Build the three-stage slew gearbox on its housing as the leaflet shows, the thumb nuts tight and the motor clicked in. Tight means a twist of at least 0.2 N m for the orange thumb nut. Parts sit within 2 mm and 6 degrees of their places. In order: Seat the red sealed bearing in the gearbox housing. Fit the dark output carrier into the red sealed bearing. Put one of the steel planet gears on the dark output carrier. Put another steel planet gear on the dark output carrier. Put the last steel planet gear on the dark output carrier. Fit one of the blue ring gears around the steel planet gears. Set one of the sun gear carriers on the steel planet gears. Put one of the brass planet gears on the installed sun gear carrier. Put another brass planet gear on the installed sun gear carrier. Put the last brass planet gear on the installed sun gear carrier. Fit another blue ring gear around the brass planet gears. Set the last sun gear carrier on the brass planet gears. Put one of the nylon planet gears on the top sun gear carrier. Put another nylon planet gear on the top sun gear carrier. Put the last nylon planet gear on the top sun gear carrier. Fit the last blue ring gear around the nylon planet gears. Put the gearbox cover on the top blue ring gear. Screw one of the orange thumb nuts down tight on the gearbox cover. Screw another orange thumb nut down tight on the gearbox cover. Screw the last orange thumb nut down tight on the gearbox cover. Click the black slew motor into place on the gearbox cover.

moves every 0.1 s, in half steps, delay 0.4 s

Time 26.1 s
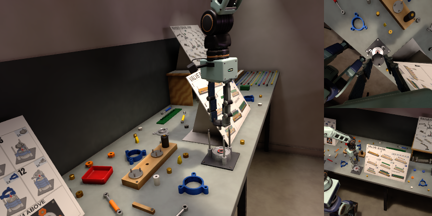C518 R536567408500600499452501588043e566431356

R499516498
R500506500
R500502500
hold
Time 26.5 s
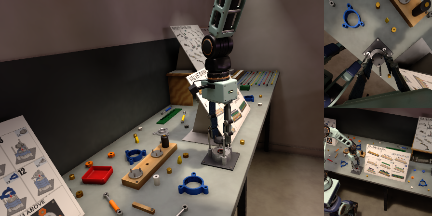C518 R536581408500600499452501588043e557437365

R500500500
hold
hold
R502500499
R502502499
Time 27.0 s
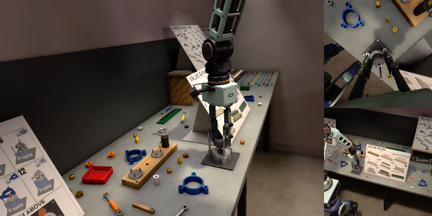C518 R536582408500600499452501588043e556438367

R502506499501500502500
R501510497
R500516500
R500520500
R500522500
R500520500
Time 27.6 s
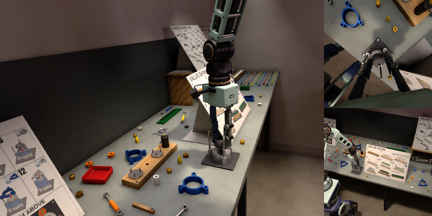C518 R537583408499600500452500588043e556438367

hold
hold
hold
R500502500500500500510
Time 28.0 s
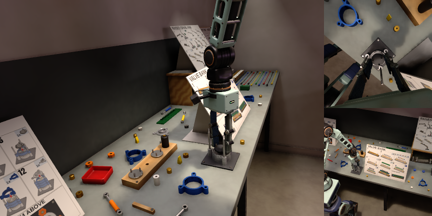C518 R536588408499600500452500588043e554440370

R500502500500500500507
hold
hold
hold
hold
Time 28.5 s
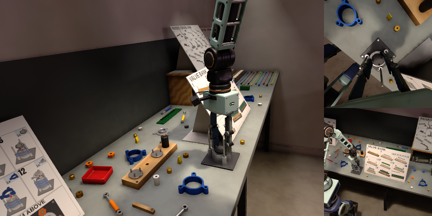C518 R536588408499600500452500588044e554441371

R500482500e499492484
R500462500e510480468
R498434501
R498414501
R496408500499504498500
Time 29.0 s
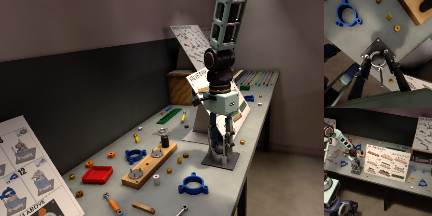C518 R536589408499600500452500588051e554441372

R488420503499512498478
R455448511499528498500
R423476520500542500500
R401502522500558500500
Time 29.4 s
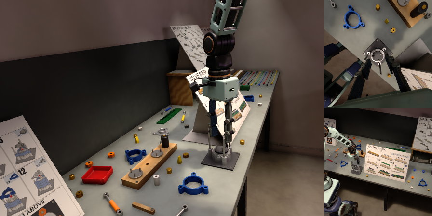C518 R536575408499600500452499588051e560435362

R398516526500568500500
R405524533500574500500
R415524541498574501500
R424524552499574503500
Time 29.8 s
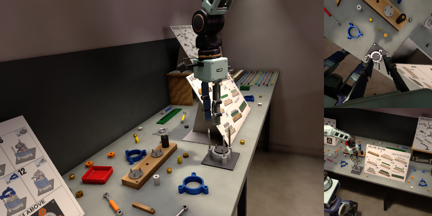C518 R527563410499600500469500595030e561433357

R433524563501574502500
R441524572501574502500
R448526579501572502500
R455536587501574502500e444580542
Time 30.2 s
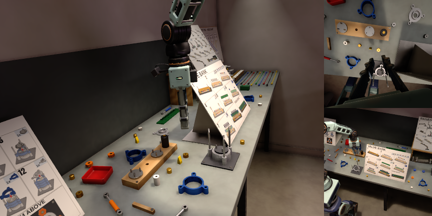C518 R507567417501600499522501598029e543442361

R459550585501570502500
R469564564502556503500
R482570542504542502500
R492556521504524502500
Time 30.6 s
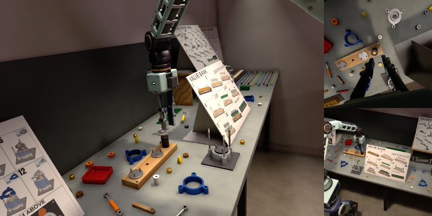C518 R494572432501600499570500572029e530456368

R500538507501510502500
R503520501
R500508500
R500502500
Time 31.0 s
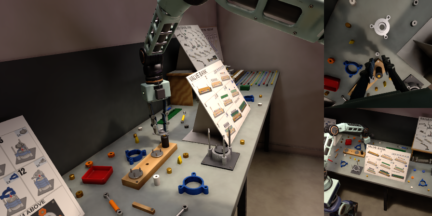C518 R487585446500600499593500536029e521474377

hold
hold
hold
hold
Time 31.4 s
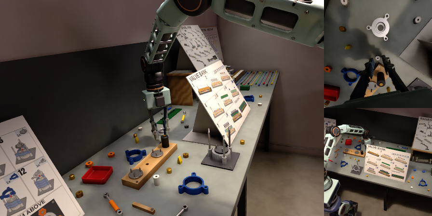C518 R486590447500600499595500532029e520477379

hold
hold
R499500498
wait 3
R498508501500502500500
R498516501500504500500
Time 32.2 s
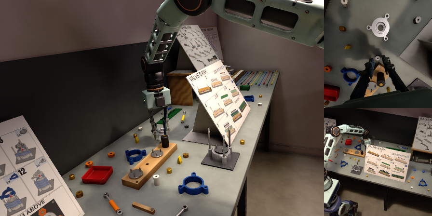C518 R486590447500600499595500532029e520477379

R498524501
R500524500
R500520500
R500514500
hold
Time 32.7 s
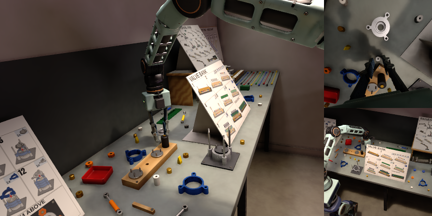C518 R486593447500600499595500531029e519478379

hold
R501500502500500500471
hold
hold
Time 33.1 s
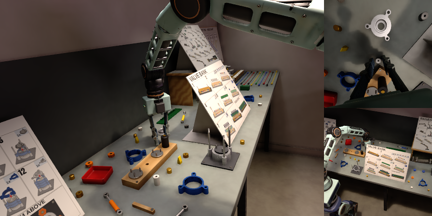C518 R486596447500600499595500531029e519481380

hold
hold
hold
R500484500
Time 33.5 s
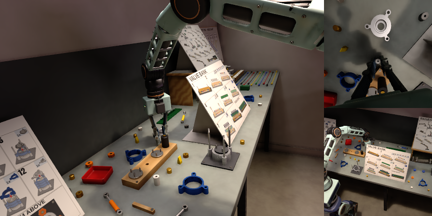C518 R486597447500600499595500531017e519481381

R500466500
R499440498500502500500
R501420497500504500500
R506404494500506500500e514452473
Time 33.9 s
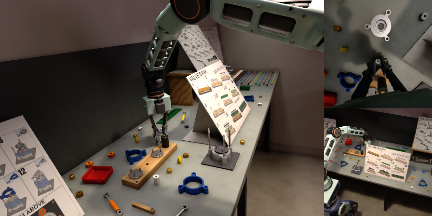C518 R486596447500600499595500531016e519481381

R514400489499508498500
R530410472499512498500
R551426457499512498500
R567448442499514498500
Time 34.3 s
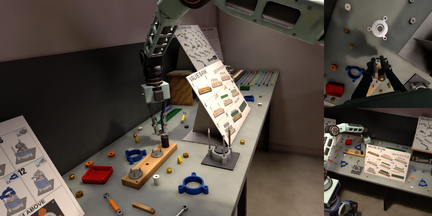C518 R486582447499600500596501529016e521474378

R576466433499514498500
R580484431499514498500
R583490429499514498500
R582496428499514498500
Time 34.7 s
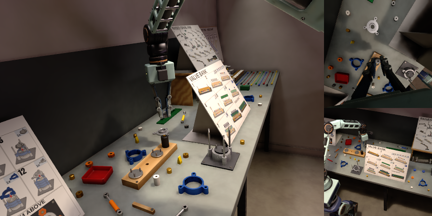C518 R495564440499600500598501521016e526460369

R581498430499514498500e551456454
R581502430499514498500e552460458
R578506432499512498500
R574518437499510498500
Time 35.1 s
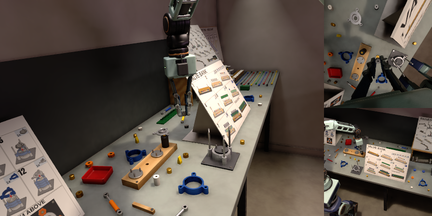C518 R512561425499600500599501510016e537445357

R562532447497508499500
R536548468
R514558489498502497500
R503550498
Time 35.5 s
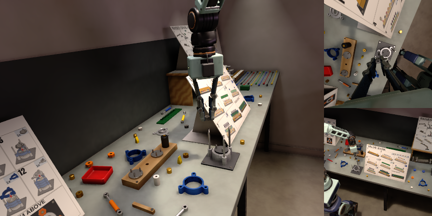C518 R529562409499600500600501500016e550435348

R500534500
R502516499501500502500
R500508500
hold
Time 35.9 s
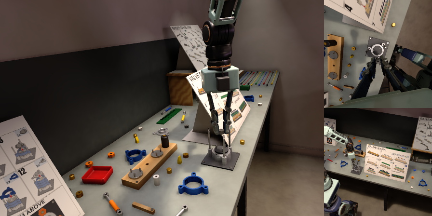C518 R535572404500600499600500497016e551435349

hold
hold
hold
hold
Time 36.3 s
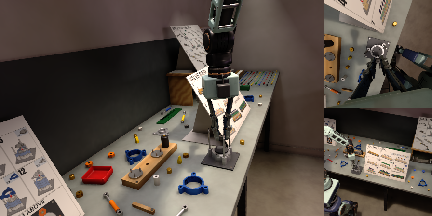C518 R535576404500600499600500497016e548437351

R500514500
R502530499
R503536501
R503534501
R500526500
R499520498
R500516500
